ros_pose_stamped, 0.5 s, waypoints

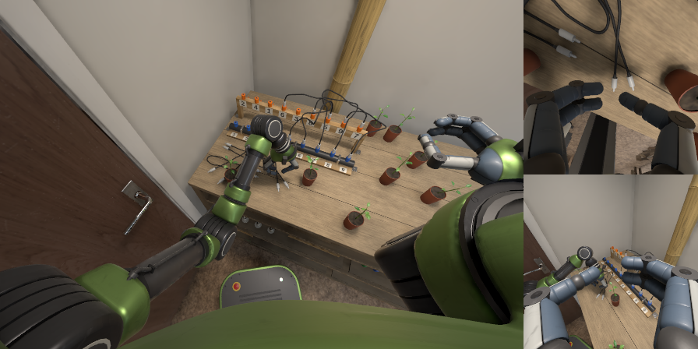R 321 -357 1323, 85 49 -17, 50 -87 0, 27, tips 0 -23 129, 12 21 130, -12 22 131. L 492 -129 940, -7 10 -99, -12 -99 -9, 20, tips 0 19 130, 12 -18 130, -12 -18 130. Base. Camera 100 -12 1608, 51 -7 -86, -13 -99 0
right_pose: {position: {x: 0.3208, y: -0.3566, z: 1.3231}, orientation: {x: -0.741, y: -0.195, z: -0.621, w: 0.166}}
right_gripper: {position: 0.0270}
right_thumb: {thumb_x: 0.0000, thumb_y: -0.0226, thumb_z: 0.1295}
right_index: {index_x: 0.0115, index_y: 0.0215, index_z: 0.1304}
right_middle: {middle_x: -0.0115, middle_y: 0.0215, middle_z: 0.1309}
left_pose: {position: {x: 0.4921, y: -0.1289, z: 0.9404}, orientation: {x: -0.996, y: 0.059, z: 0.038, w: 0.048}}
left_gripper: {position: 0.0196}
left_thumb: {thumb_x: 0.0000, thumb_y: 0.0191, thumb_z: 0.1295}
left_index: {index_x: 0.0115, index_y: -0.0177, index_z: 0.1305}
left_middle: {middle_x: -0.0115, middle_y: -0.0176, middle_z: 0.1304}
base: {forward: 0.0000, left: 0.0000, turn_left: 0.000}

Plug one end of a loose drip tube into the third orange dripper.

right_pose: {position: {x: 0.3205, y: -0.3558, z: 1.3235}, orientation: {x: -0.741, y: -0.196, z: -0.620, w: 0.167}}
right_gripper: {position: 0.0275}
right_thumb: {thumb_x: 0.0000, thumb_y: -0.0225, thumb_z: 0.1294}
right_index: {index_x: 0.0115, index_y: 0.0217, index_z: 0.1303}
right_middle: {middle_x: -0.0115, middle_y: 0.0217, middle_z: 0.1303}
left_pose: {position: {x: 0.4982, y: -0.1216, z: 0.8594}, orientation: {x: -0.997, y: 0.042, z: 0.042, w: 0.047}}
left_gripper: {position: 0.0195}
left_thumb: {thumb_x: 0.0000, thumb_y: 0.0196, thumb_z: 0.1298}
left_index: {index_x: 0.0115, index_y: -0.0174, index_z: 0.1303}
left_middle: {middle_x: -0.0115, middle_y: -0.0171, middle_z: 0.1304}
base: {forward: -0.0001, left: -0.0002, turn_left: 0.000}
